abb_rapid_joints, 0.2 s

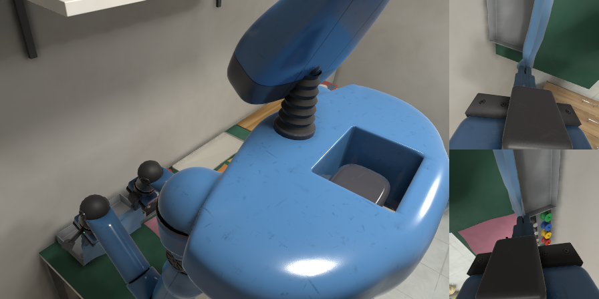R joints -30 18 106 -12 -103 -65, 544 -3 187, 39 -1 -92, 92 0 39, 3. L joints -3 10 117 -1 -104 -88, 543 197 186, 39 0 -92, -92 0 -39, 2. Torso joints 676. Base. Camera -189 536 1113, 46 -66 -60, -79 -61 7
T_ROB_R: MoveAbsJ [-29.7,18.1,105.6,-11.9,-103.2,-65.3], vmax, fine, tool0;
T_ROB_R: g_MoveTo 2.7;
T_ROB_L: MoveAbsJ [-2.7,10.2,116.9,-1.0,-104.2,-87.7], vmax, fine, tool0;
T_ROB_L: g_MoveTo 2.4;
Set_torso [676.0];
Set_base [0.0,0.0,0.0];

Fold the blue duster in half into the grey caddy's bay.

T_ROB_R: MoveAbsJ [-29.4,18.5,104.9,-12.0,-102.2,-65.5], vmax, fine, tool0;
T_ROB_R: g_MoveTo 5.5;
T_ROB_L: MoveAbsJ [-2.7,10.8,116.3,-1.1,-103.4,-87.7], vmax, fine, tool0;
T_ROB_L: g_MoveTo 0.4;
Set_base [0.0,-0.1,0.0];
